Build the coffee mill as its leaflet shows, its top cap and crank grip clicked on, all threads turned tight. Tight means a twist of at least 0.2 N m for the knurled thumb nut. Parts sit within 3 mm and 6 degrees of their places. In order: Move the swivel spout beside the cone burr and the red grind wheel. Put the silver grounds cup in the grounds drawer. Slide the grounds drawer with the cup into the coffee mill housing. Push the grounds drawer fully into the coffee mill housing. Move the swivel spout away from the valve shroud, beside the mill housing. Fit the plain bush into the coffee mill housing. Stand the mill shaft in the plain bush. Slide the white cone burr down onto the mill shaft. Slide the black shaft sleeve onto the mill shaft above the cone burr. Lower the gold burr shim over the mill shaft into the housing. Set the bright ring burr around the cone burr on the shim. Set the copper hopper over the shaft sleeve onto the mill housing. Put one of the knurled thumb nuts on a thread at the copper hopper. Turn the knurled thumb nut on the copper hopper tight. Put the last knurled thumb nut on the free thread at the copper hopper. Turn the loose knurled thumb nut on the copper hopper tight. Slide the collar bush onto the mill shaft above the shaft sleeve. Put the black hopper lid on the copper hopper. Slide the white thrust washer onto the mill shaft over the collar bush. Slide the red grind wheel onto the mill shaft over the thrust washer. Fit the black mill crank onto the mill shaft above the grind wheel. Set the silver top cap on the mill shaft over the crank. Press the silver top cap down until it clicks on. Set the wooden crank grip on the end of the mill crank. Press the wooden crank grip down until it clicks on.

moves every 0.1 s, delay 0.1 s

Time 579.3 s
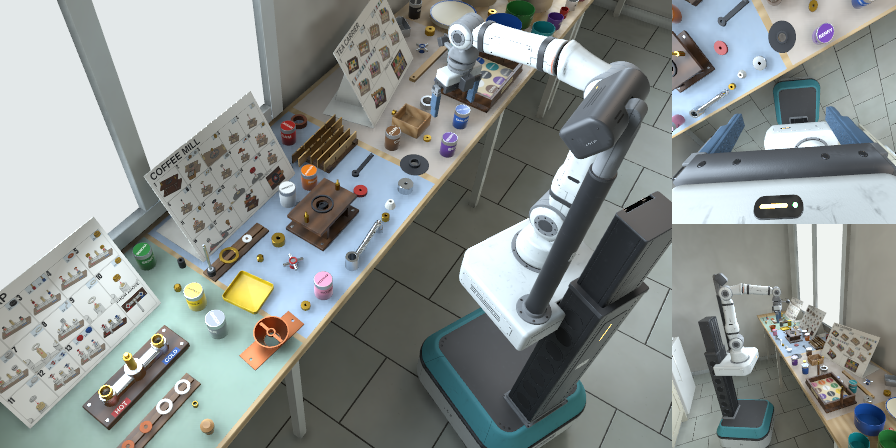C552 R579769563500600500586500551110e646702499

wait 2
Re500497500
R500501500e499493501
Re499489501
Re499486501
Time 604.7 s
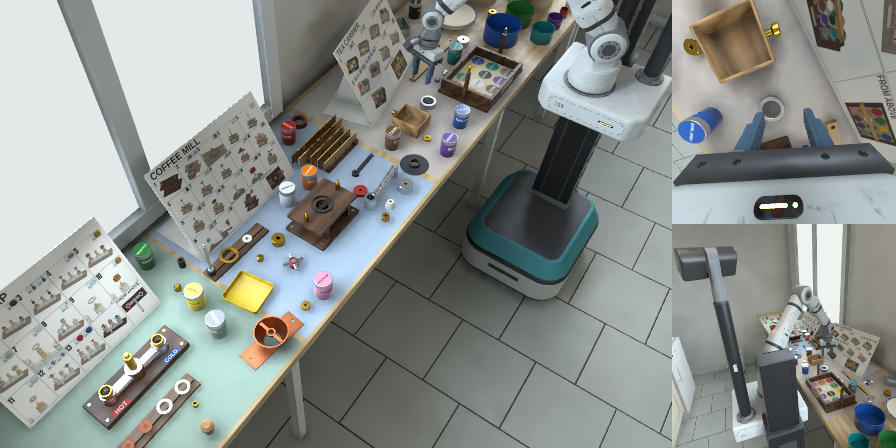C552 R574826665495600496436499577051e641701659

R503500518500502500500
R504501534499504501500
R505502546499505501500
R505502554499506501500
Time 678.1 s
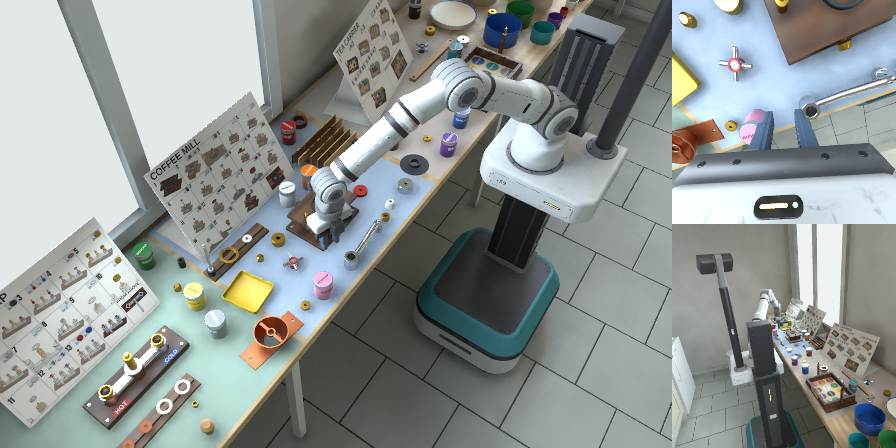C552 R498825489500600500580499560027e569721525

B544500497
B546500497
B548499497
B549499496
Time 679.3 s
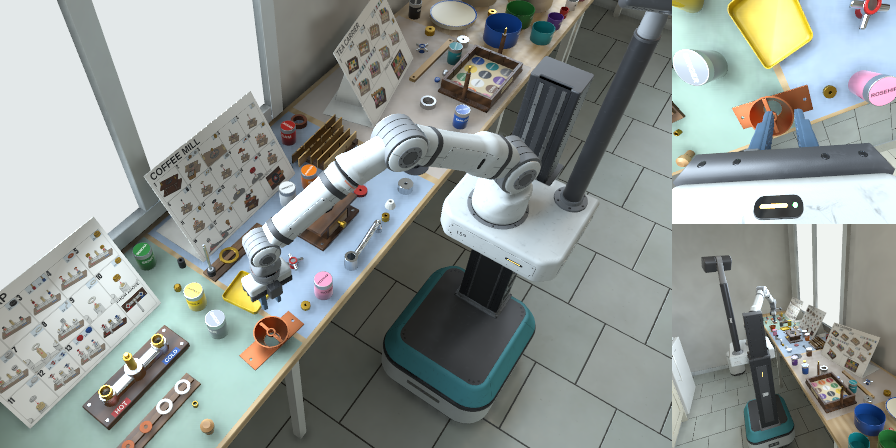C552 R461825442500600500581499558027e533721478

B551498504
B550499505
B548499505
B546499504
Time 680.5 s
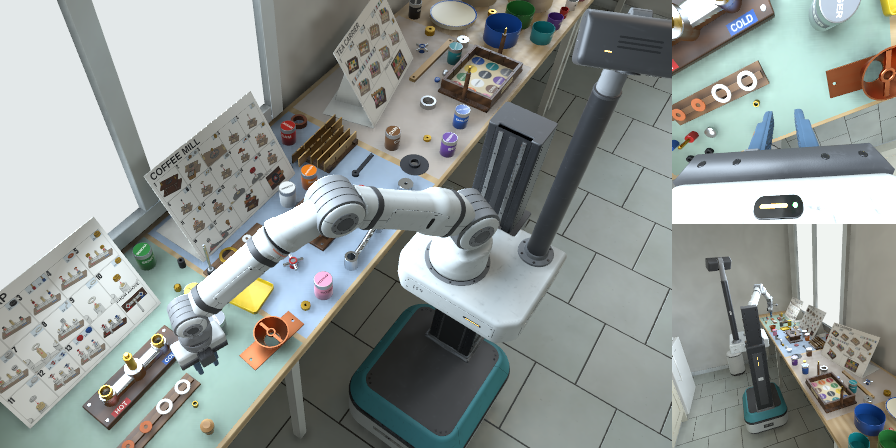C552 R427825399501600500582499558027e498721433

B522500506
B518500505
B515500505
B511500505
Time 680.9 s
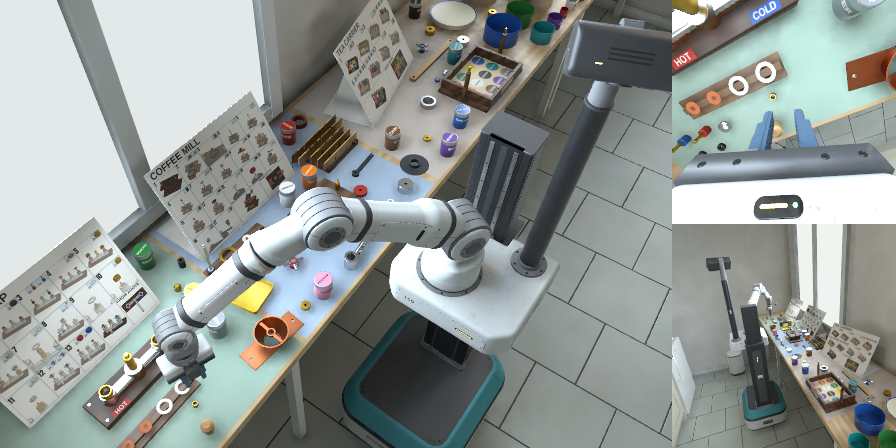C552 R422825393500600500582499558027e495721428

B507500505
hold
hold
hold
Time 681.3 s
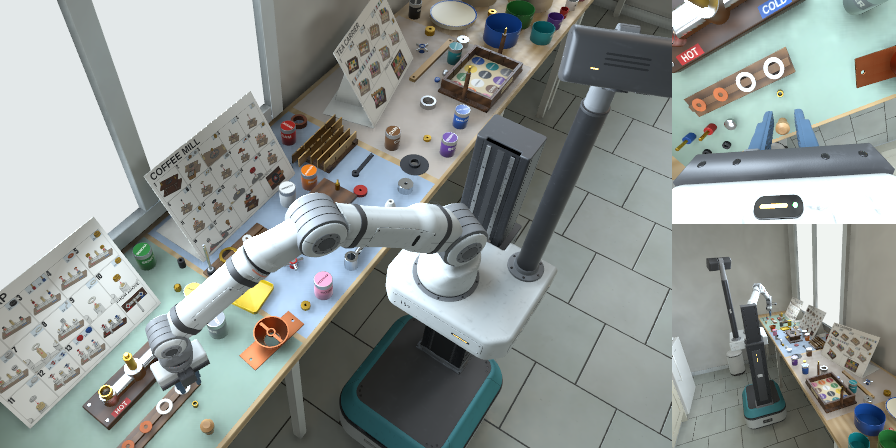C552 R420825390501600500582499558027e493721425

hold
hold
R499501500500497500500 B500500500
R498502500500494500500
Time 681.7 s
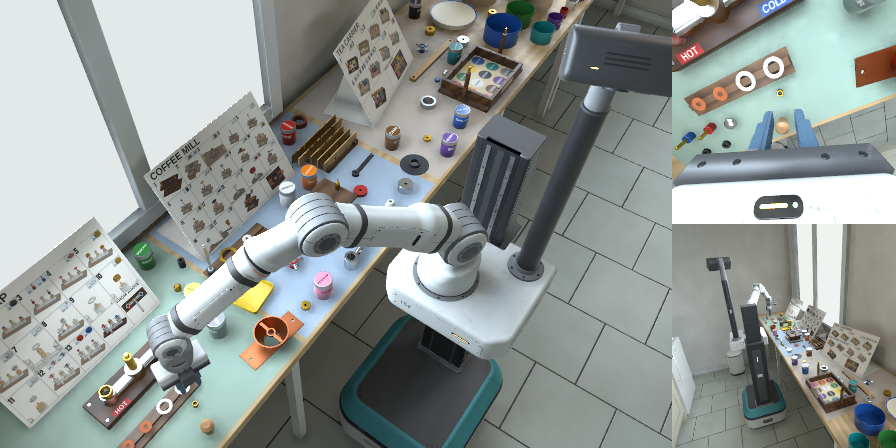C552 R420825390500600500582499558027e493721425

R497504500500490500500
R495507499500486500500
R495510499500483500500
R495513499500483500500
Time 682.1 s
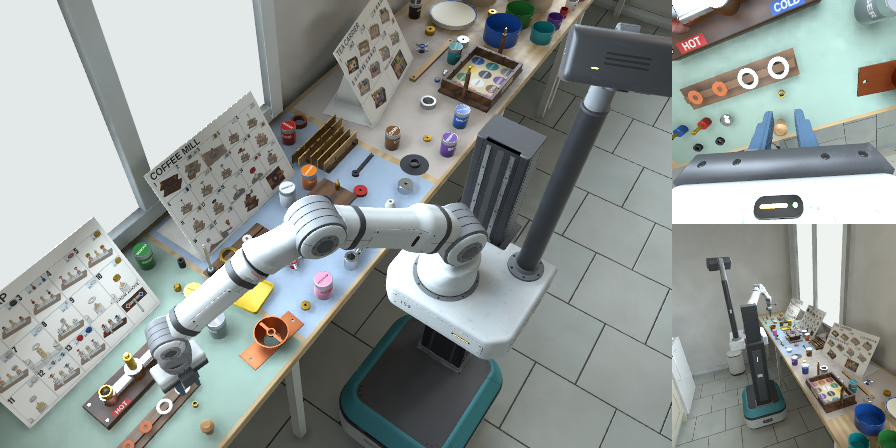C552 R419827390501600500573499568027e492723425

R496515500500488501500
R497514500500493501500
R499508500500497500500
hold
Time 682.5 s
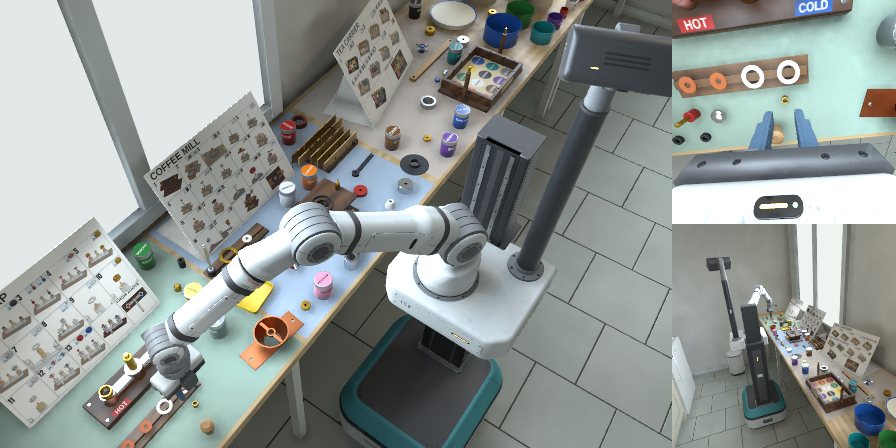C552 R417833390500600501559500581027e489728424

hold
hold
hold
R501506500
R502514500
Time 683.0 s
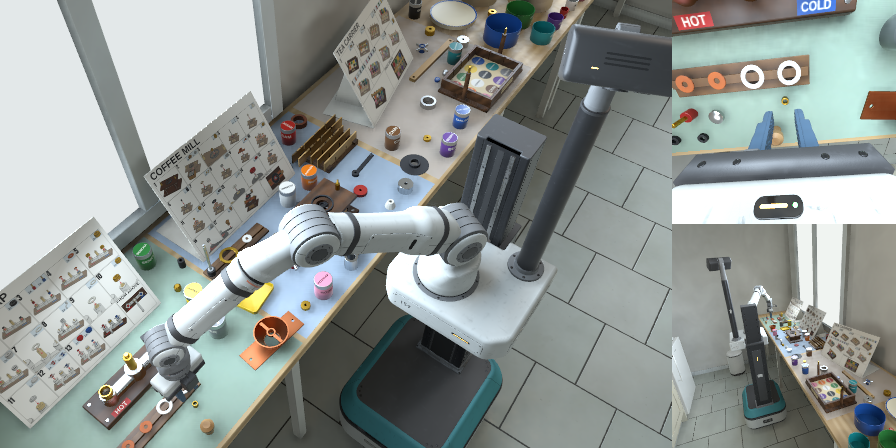C552 R417833389500600501559499581027e489728424

R503525500
R503531499499500501500
R502531500
R501525500
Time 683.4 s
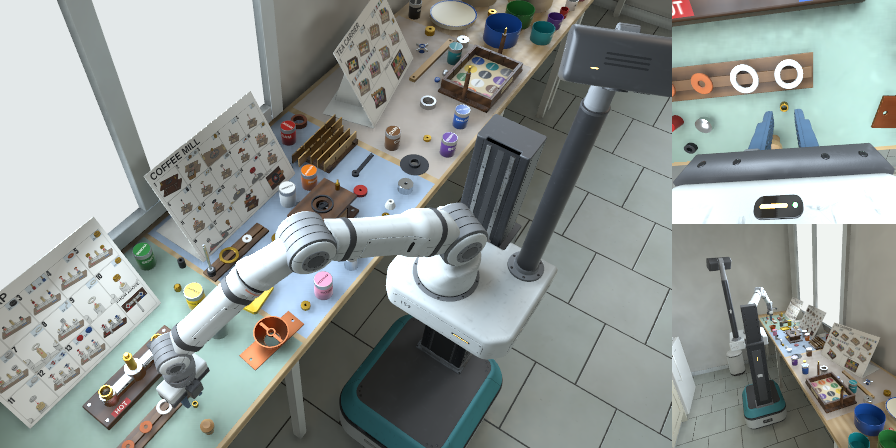C552 R418845389500600500559500581027e487733423

R500518500
R500512500
R500506500
hold
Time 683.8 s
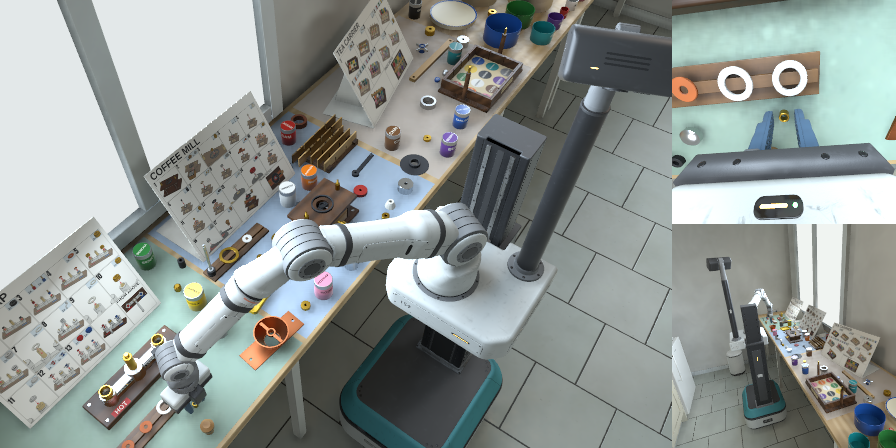C552 R418851389500600500559500581027e485737422

hold
R500499500500500500493
hold
hold
R500500500500500500493
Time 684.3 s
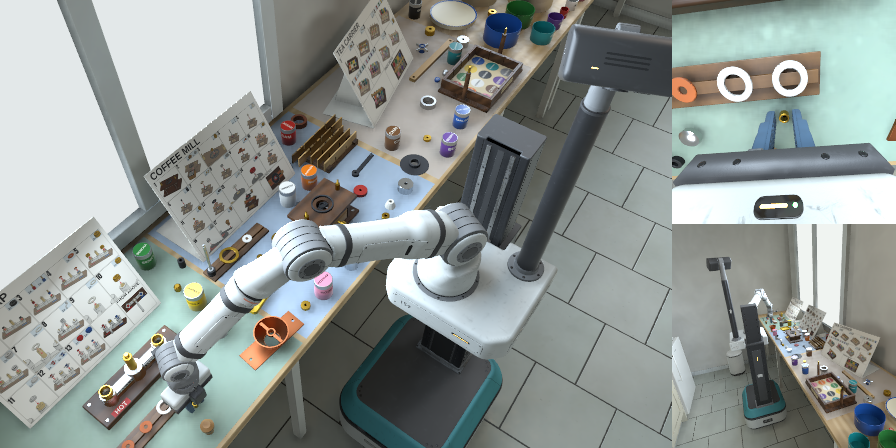C552 R418851389500600500559500581020e485737422

hold
R500500500500500500495
hold
R500500500500500500495
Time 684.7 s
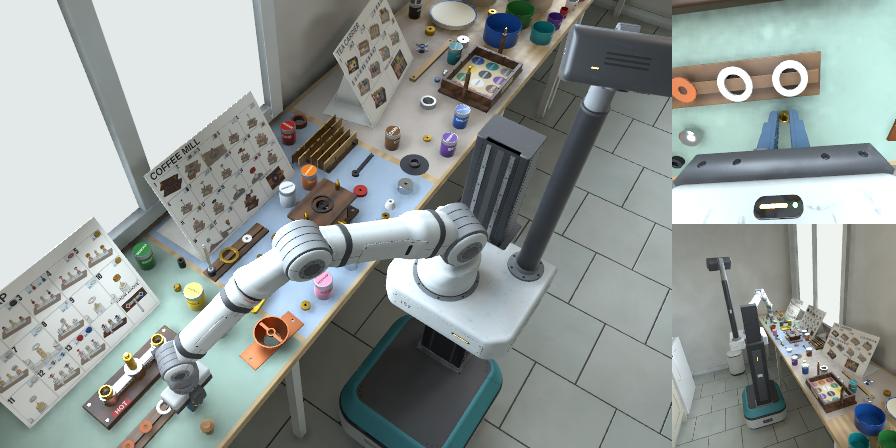C552 R418851389500600500559500581013e485737422

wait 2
R500491501
R500480501
R501464503
R503454507
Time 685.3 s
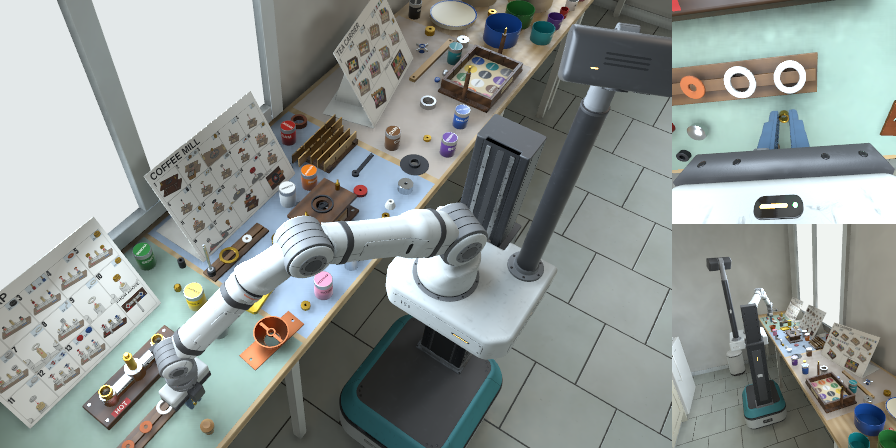C552 R418846389499600500559500581013e486735422

R504451519500499500500
R507456532
R509469545500498499500
R511480552500498499500
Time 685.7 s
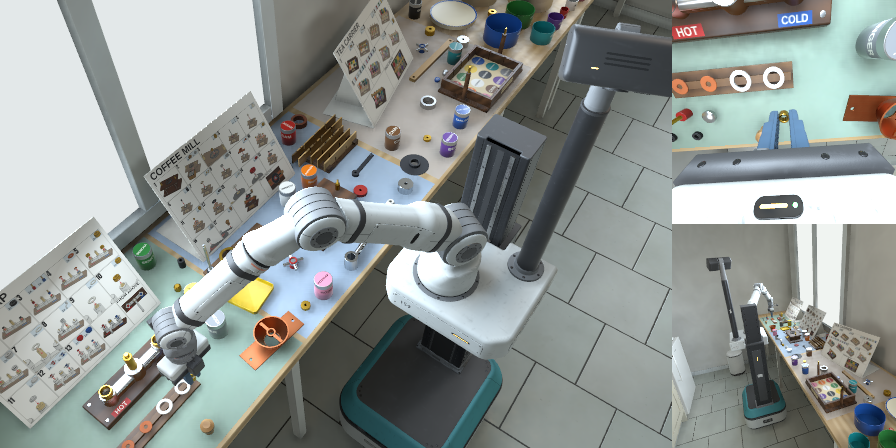C552 R420827399499600499558501581013e492720428

R512488556501498500500
R513490556501498500500
R515490556500497500500
R516490555
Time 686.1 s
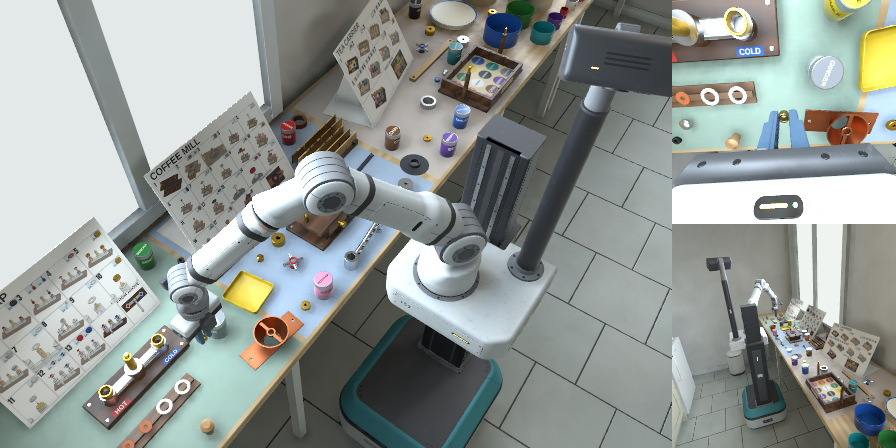C552 R425822422499600500555501583013e496709440

R518490555501498500500
R519490554501498499500
R521489553501497499500
R523489552500497500500
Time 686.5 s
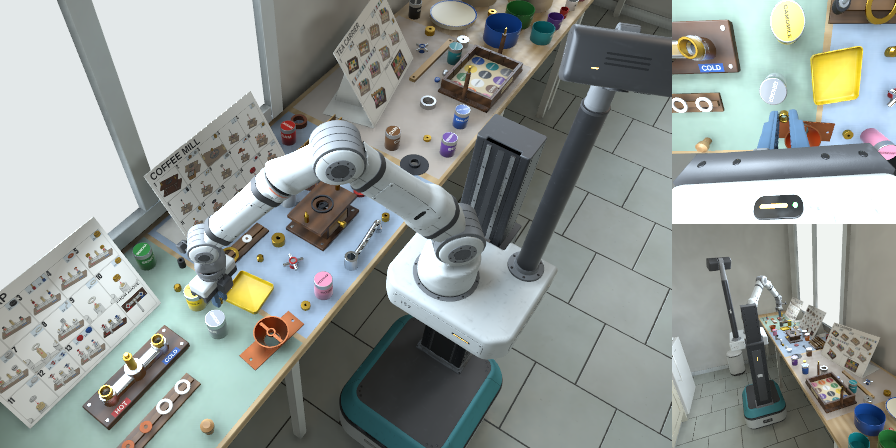C552 R434817447500600500552500585013e504699455

R525489551500498500500
R526489551500498500500
R527488551501497499500
R528488550501497499500
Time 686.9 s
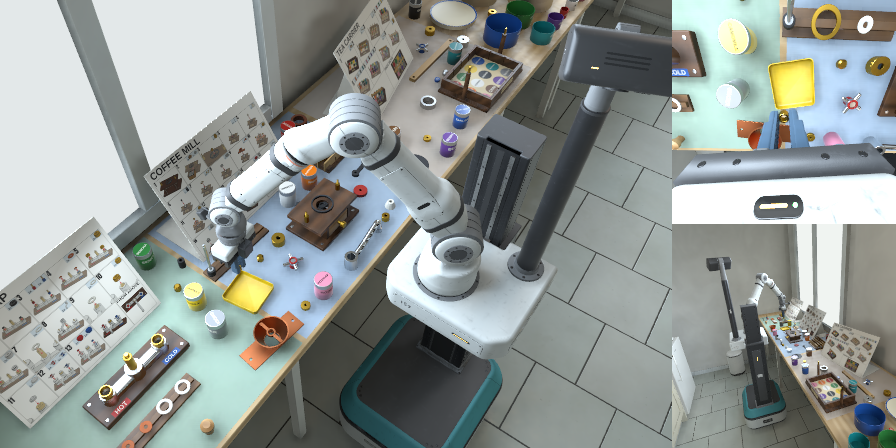C552 R444813468500600499549501587013e513692465

R529488548501497500500
R529488548500497500500
R531487548500497500500
R532486547
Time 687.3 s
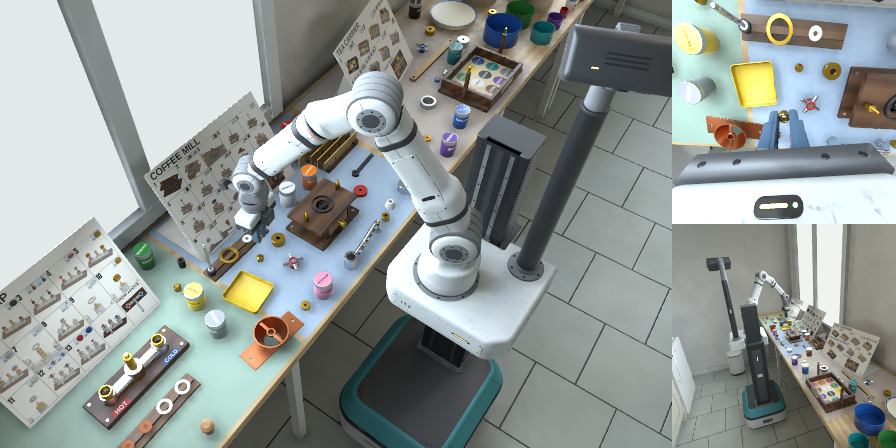C552 R454809486500600499545501589013e520688471

R533486546501497499500
R533486546501497499500
R533486545501497500500
R535486544500497500500
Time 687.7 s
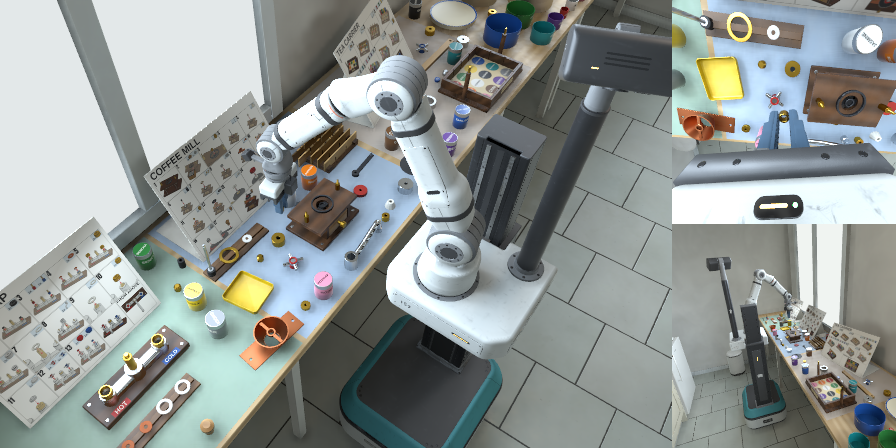C552 R468803505500600499542501591013e530683477

R537485543500496499500
R537488542500496499500
R535502538501497499500
R531519533501498500500
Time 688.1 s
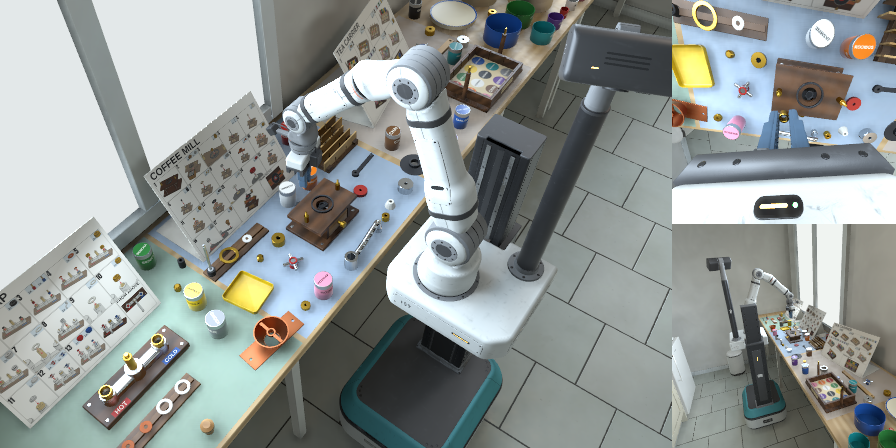C552 R484799524500600499537501593013e541680483

R522538524501498500500
R514550515
R507555507
R503553503
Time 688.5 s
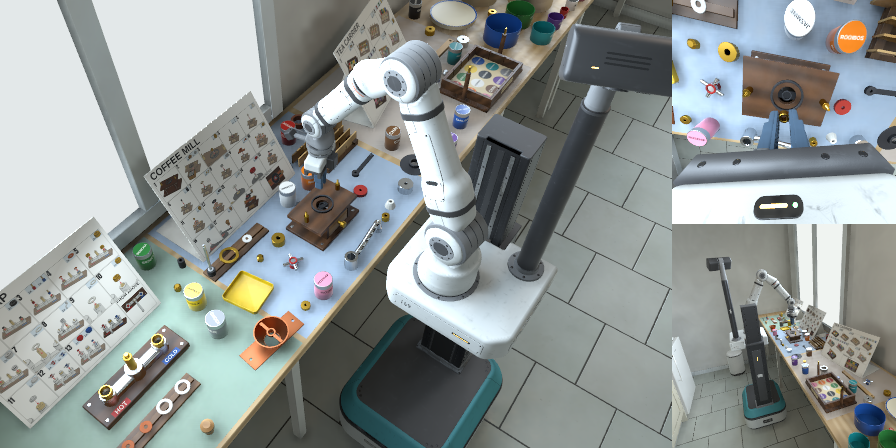C552 R491814531500600500535500594013e537684490

R501541501500500500500
R501528500
R500513500
R500504500
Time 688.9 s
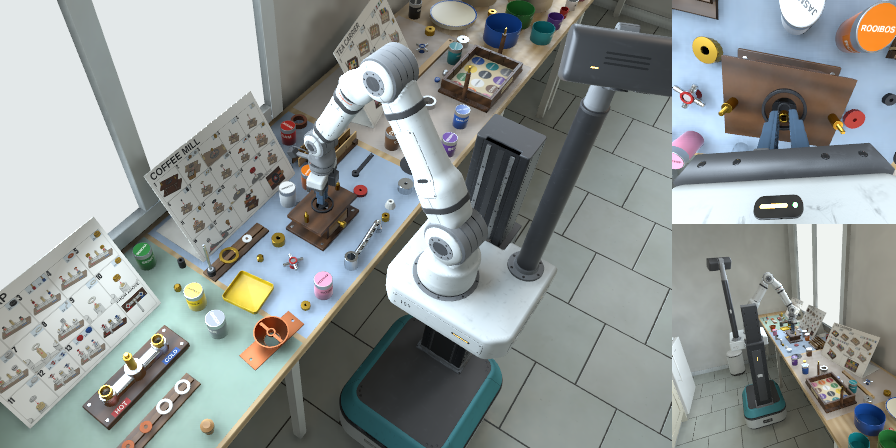C552 R492830532500600499535501594013e528692500

hold
hold
R502500498
R503501498
R503503498
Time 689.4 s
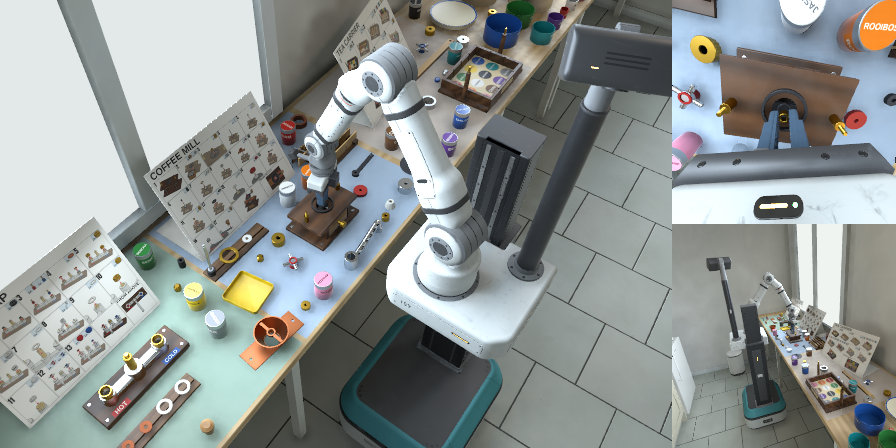C552 R492830532500600500535500594013e528692500

R501505499
R500506500
R500506500
R500506500
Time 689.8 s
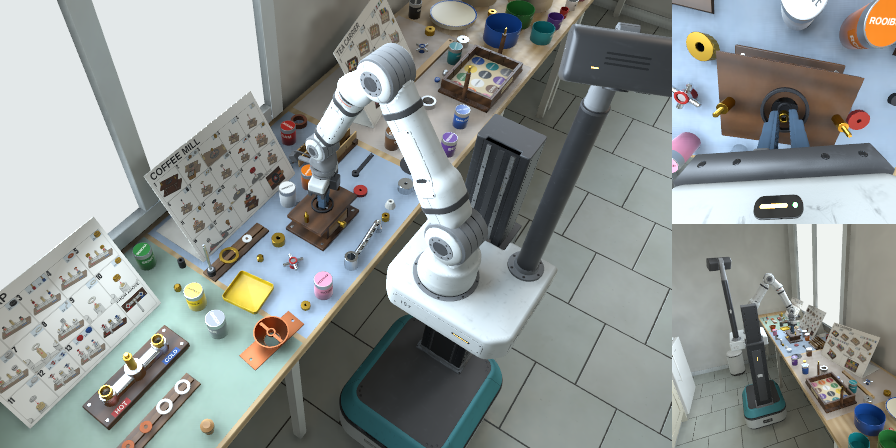C552 R492832531500600499535500594013e527693501

R500506500
hold
hold
hold
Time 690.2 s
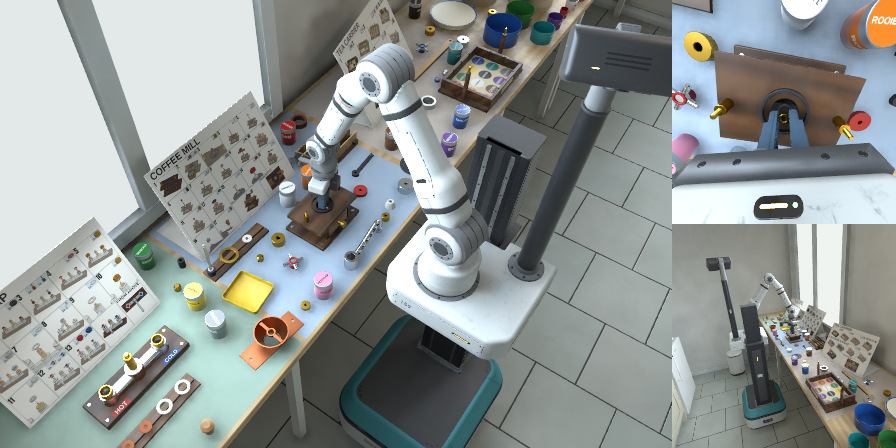C552 R492833531500600500535500594013e526694502

R500499500
R500493500
R497488500
R496487501
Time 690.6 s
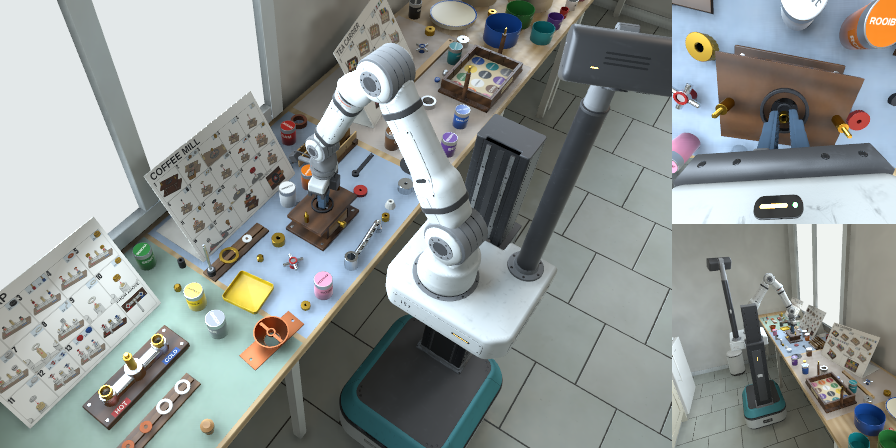C552 R492831531500600500535500594013e528692500

R496492501
hold
hold
hold
R502502499
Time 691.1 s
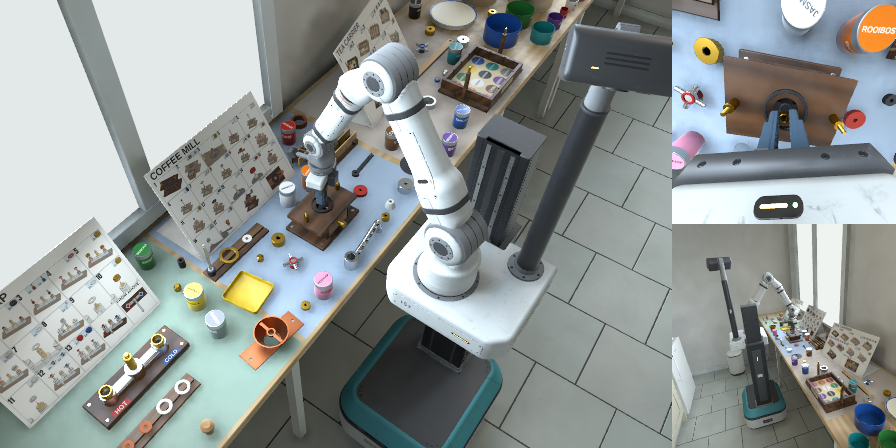C552 R491829532500600500535500594013e528692499

R503504499
R503505500501499500500
R502505500
R502505500
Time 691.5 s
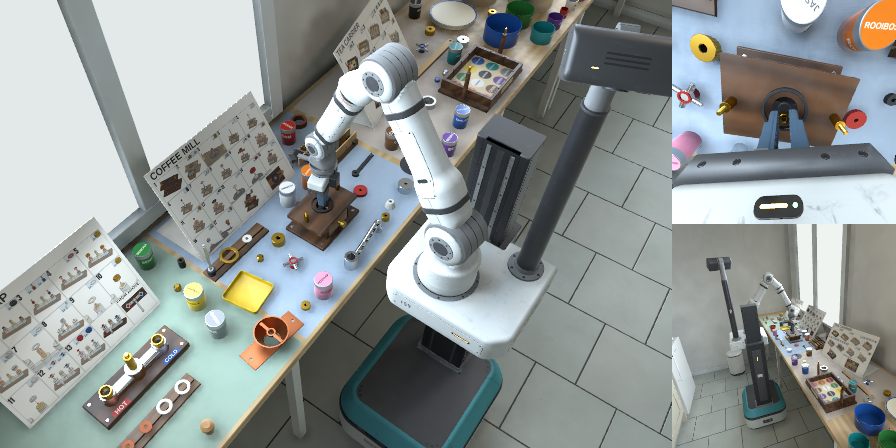C552 R492831532500600500534500594013e528692500

R501506500
R500506500
R499506500
R500506500
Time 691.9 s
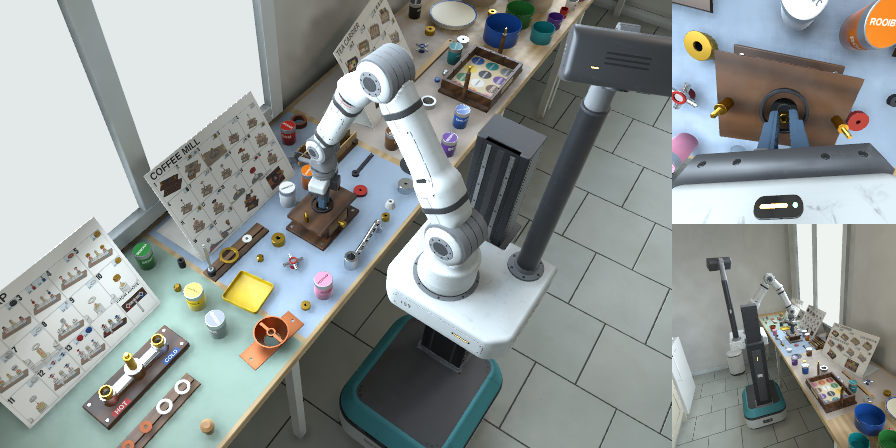C552 R492833531500600500534500594013e527693501

R500506500
hold
R500505500500500499504
hold
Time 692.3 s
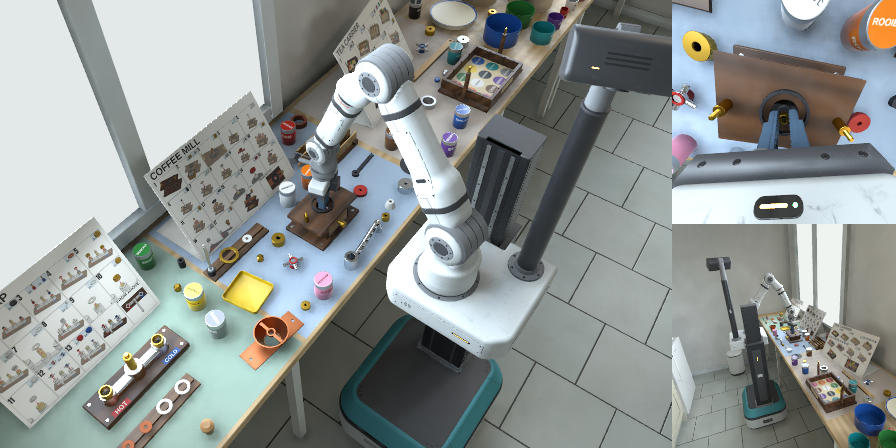C552 R492834532500600500534500594013e526694502

hold
hold
hold
R500498500
R500492500
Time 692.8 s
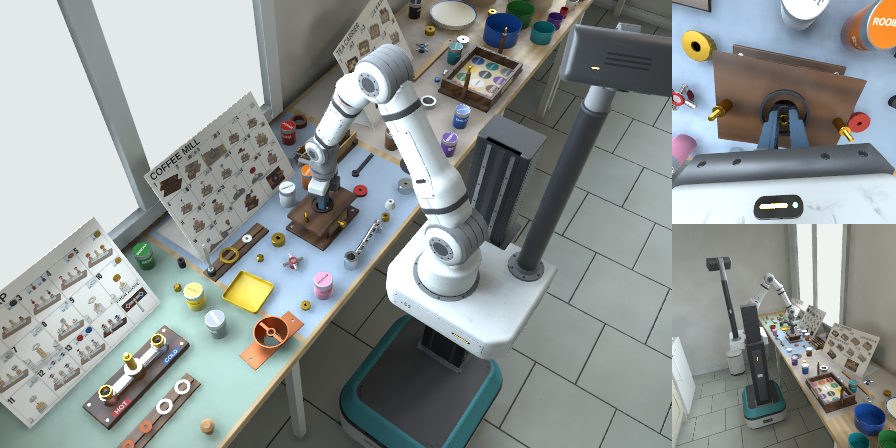C552 R492834532500600500534499594013e526694502

R498487500
R497486500
R497491500
hold
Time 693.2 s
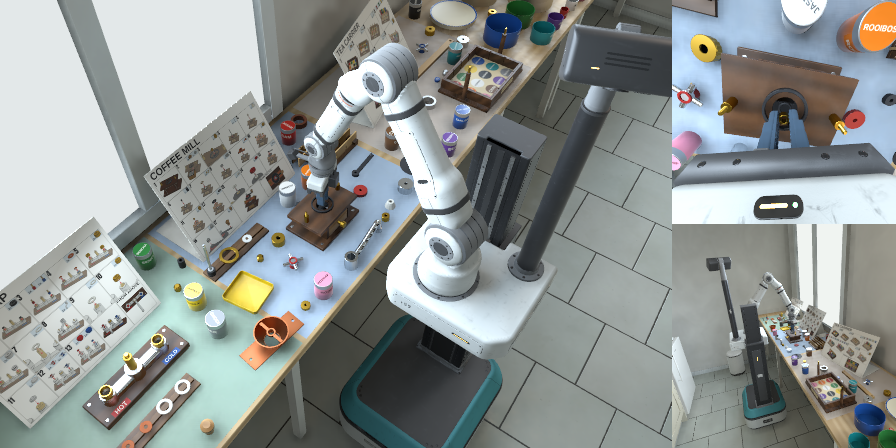C552 R492829532500600501534499594013e528692500

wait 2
R500503500
R500506501
R500508502499500501500
R500507502
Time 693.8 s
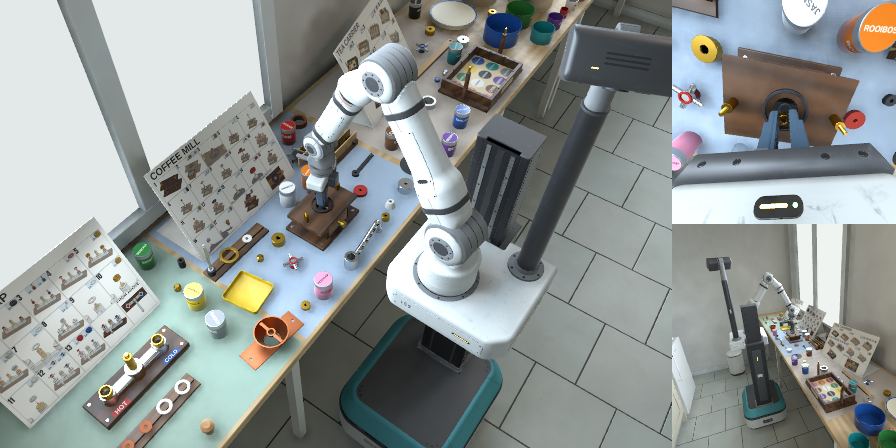C552 R491830532500600500534500594013e527693501

R500506501
R500505500
R500506499
R500505499
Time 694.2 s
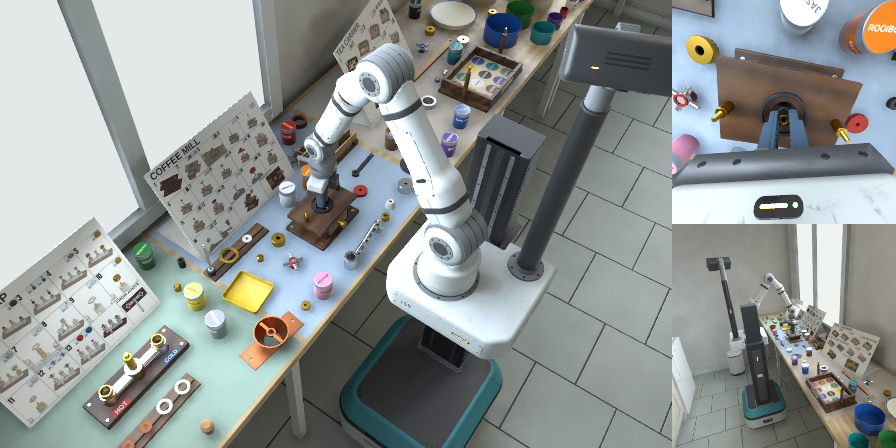C552 R491833532499600500534501594013e526694502

R500503500
R500501500
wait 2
R500500500500500500511
hold
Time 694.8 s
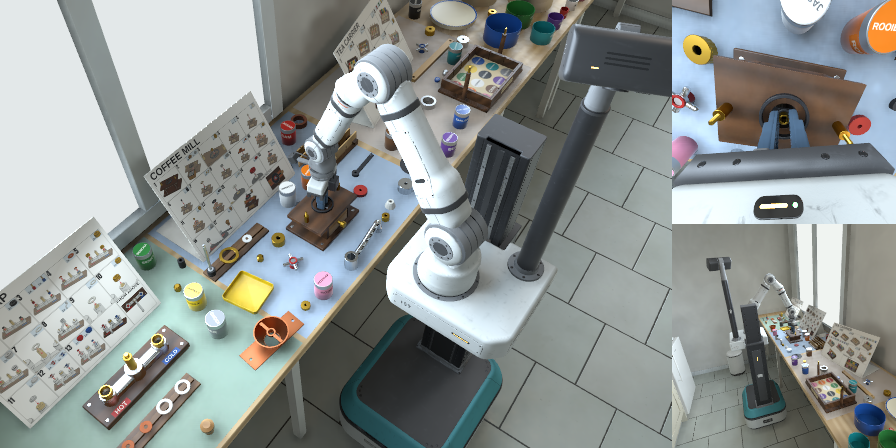C552 R491834532499600500534500594013e525695502

hold
hold
hold
hold
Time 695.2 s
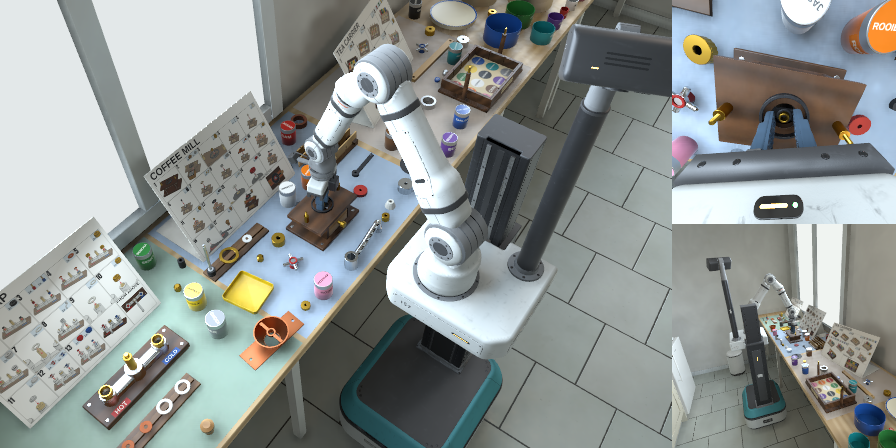C552 R491834532499600500534500594024e525695502

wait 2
R500493500
R500483500
R499467499
R498455498
R494447496
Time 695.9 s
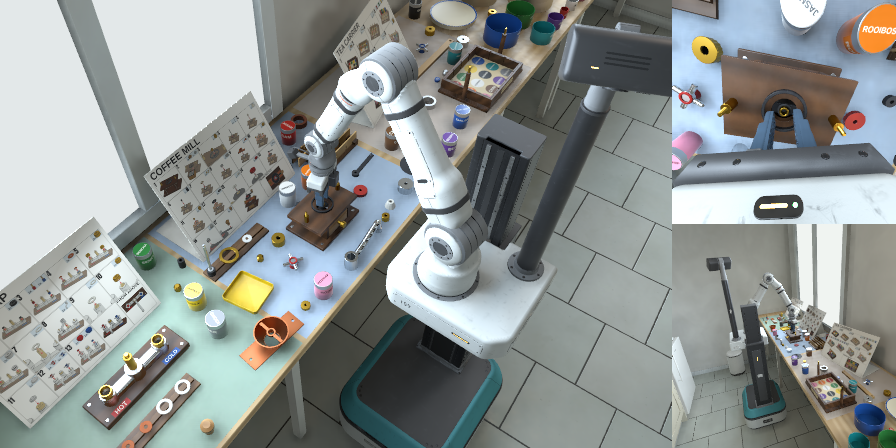C552 R491827532499600500534500594024e529691499

R489447494500499499506
R480451489500498499500
R472459483500498500500
R463472476500497500500
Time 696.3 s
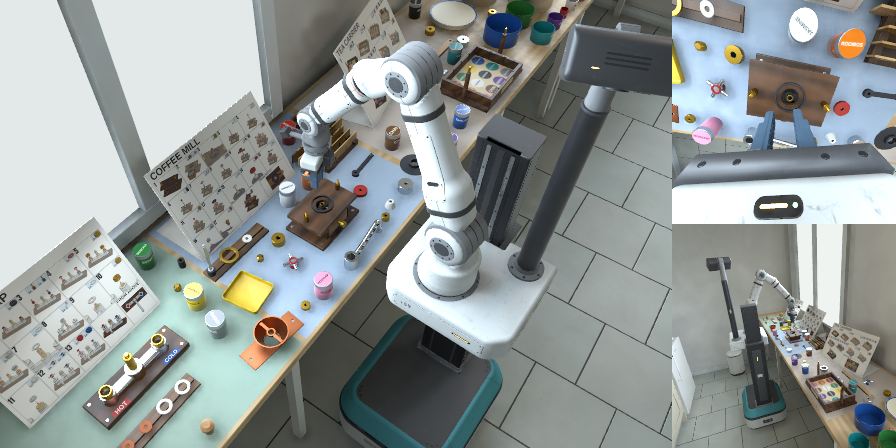C552 R487806529500600500533500594024e538683488

R457485473500496500500
R453496471500496500500
R452501471500496500500
R453504470499496500500
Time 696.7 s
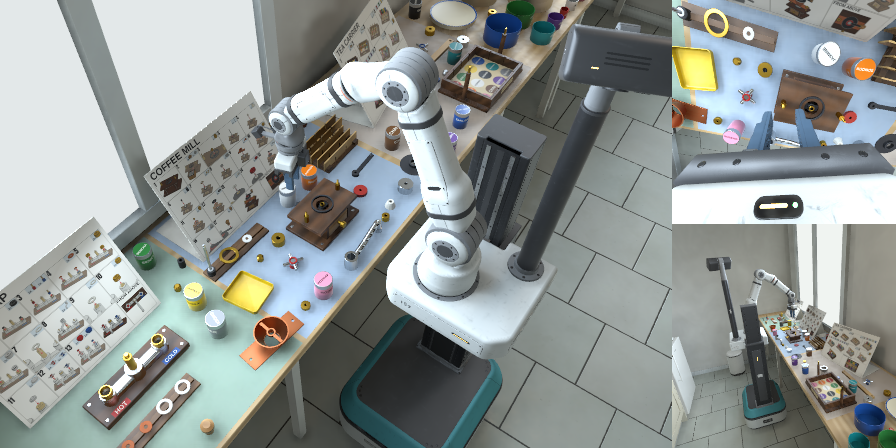C552 R468798517500600501528499596030e531684481

R453506470499496501500
R453508471500496501500
R453508471500497501500
R453509471500497500500
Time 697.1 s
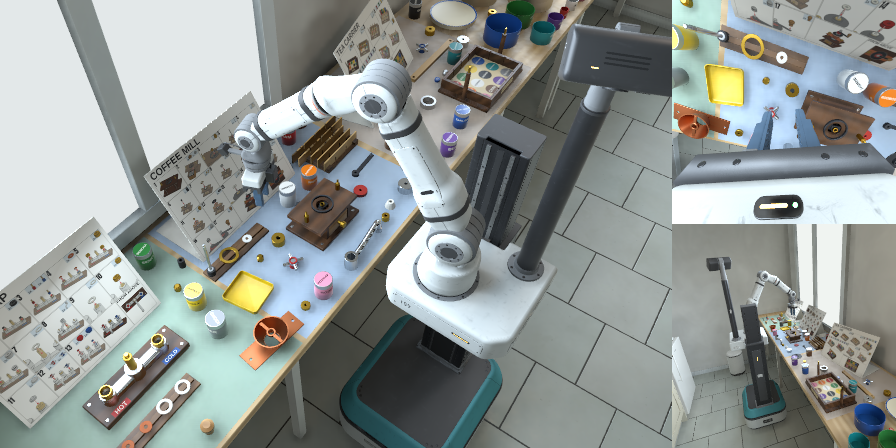C552 R449801505500600501522499598030e518690479

R453509471499496500500
R454509471499496501500
R454510471500496501500
R456513472500496501500
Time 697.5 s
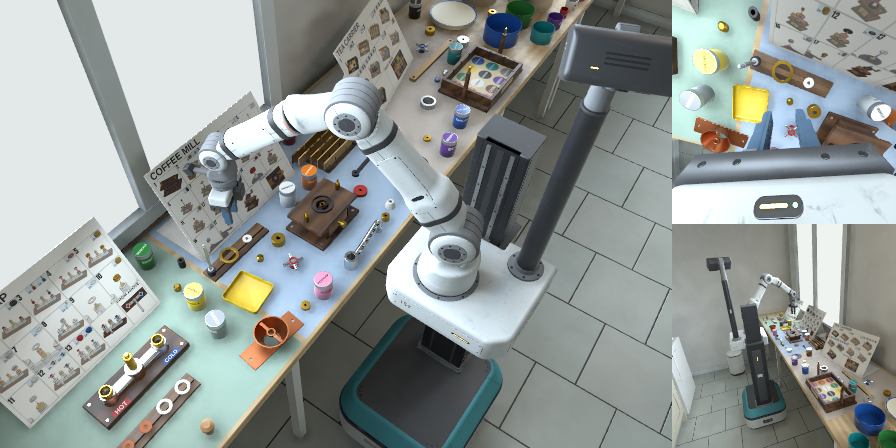C552 R430804493500600500517500598030e505699475

R460516475500497500500
R473517483500498500500
R486515491
R495509497
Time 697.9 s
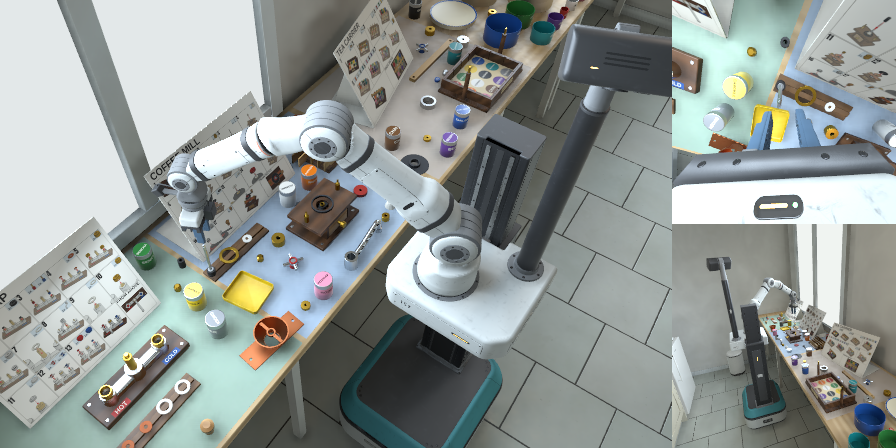C552 R416810484501600501513499599030e496707472

hold
hold
hold
R502506500499500501500
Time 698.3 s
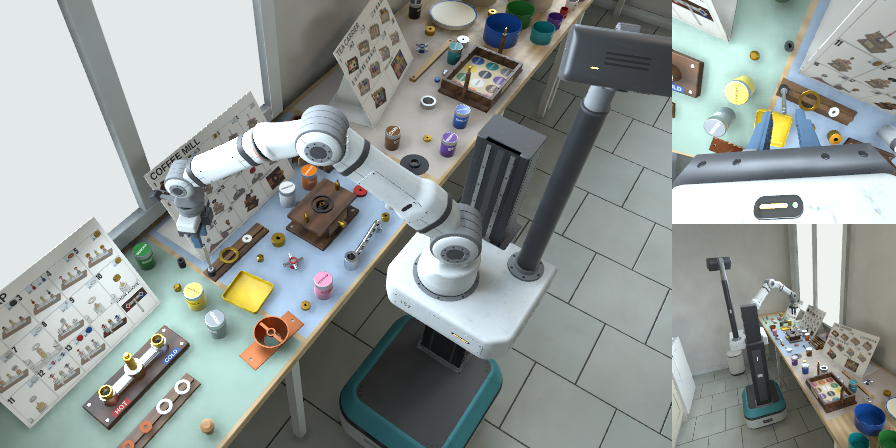C552 R415812483500600500513499599030e495709472

R504514500
R503526500
R501533500500499500500
R500533500
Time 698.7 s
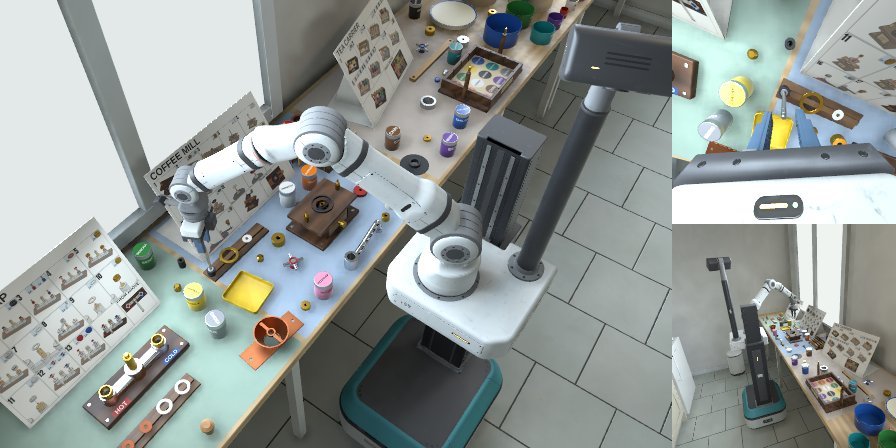C552 R416820483499600500513501599030e494710473

R500527500
R501519500
R501513500
R500506500
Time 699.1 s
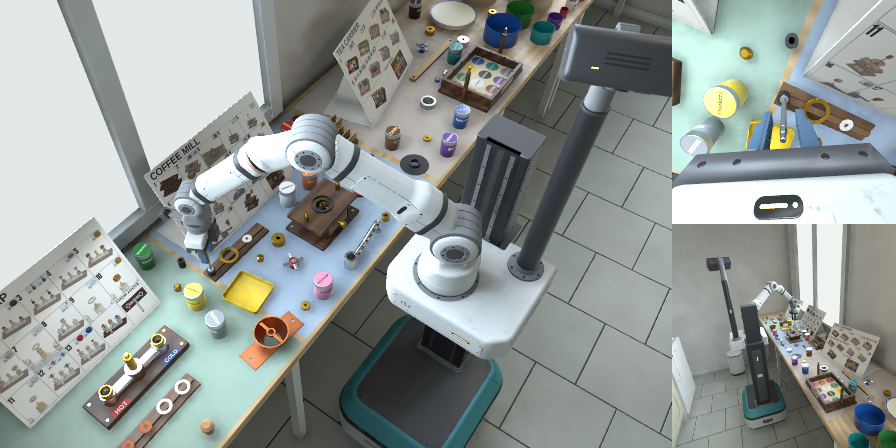C552 R416830483500600500512501599030e490716473

hold
R500500500
R500500500500500500493
hold
hold
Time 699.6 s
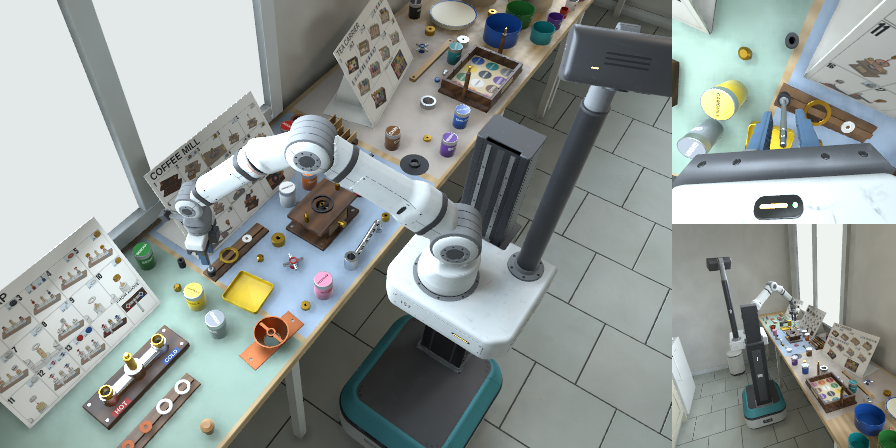C552 R416831483499600500512501599024e489716473

R500499500500500500493
hold
R500500500500500500494
hold
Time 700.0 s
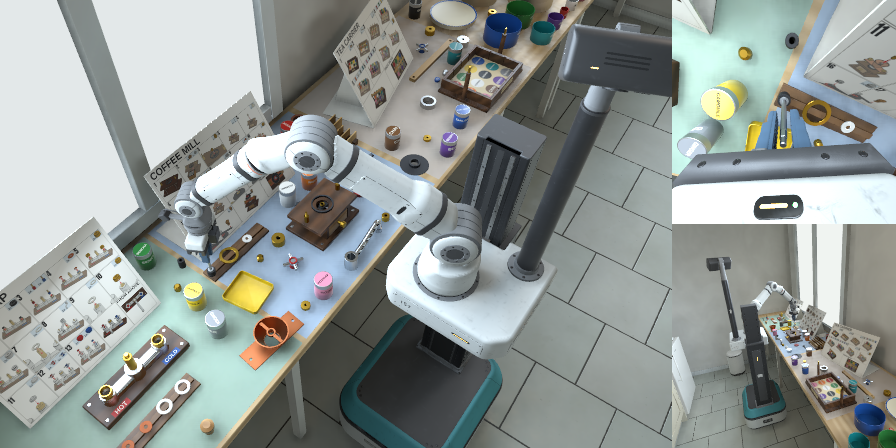C552 R416831483499600500512501599012e489716473

R500500500500500500497
hold
R500500500500500500497
hold
hold
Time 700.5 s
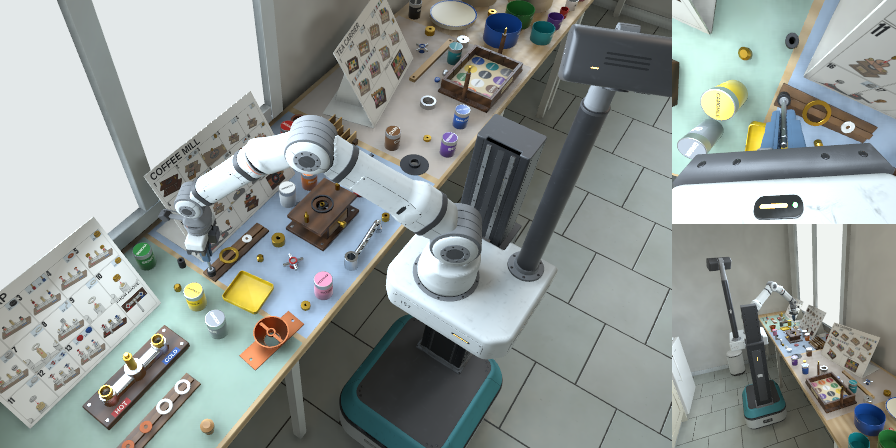C552 R416831483499600500512501599007e489716473

R500492500
R501482500
R502466502
R506455504
R515452510
